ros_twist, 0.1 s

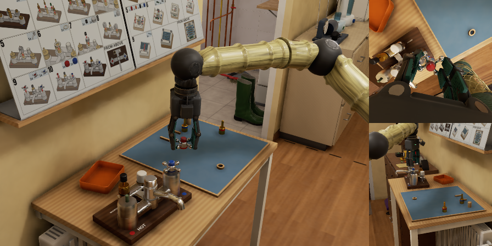R 803 -213 185, 1 1 -100, -94 -34 -1, 49. Base. Camera 577 797 781, 19 -87 -46, -97 -23 3

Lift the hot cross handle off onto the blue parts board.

twist: {linear: {x: -0.065, y: -0.133, z: -0.139}, angular: {x: 0.00, y: 0.00, z: 0.00}}
gripper: {position: 0.040}
cmd_vel: {linear: {x: 0.000, y: 0.000}, angular: {z: 0.00}}
